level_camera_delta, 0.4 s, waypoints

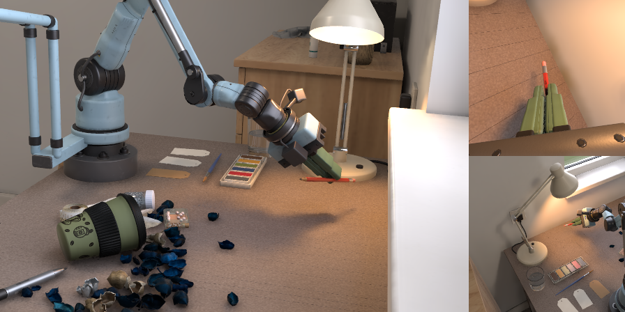R 199 386 1173, 74 65 18, 65 -62 -43, 6. Camera 469, 1 29 96, 100 -4 0

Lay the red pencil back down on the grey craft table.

R481527432558552513494
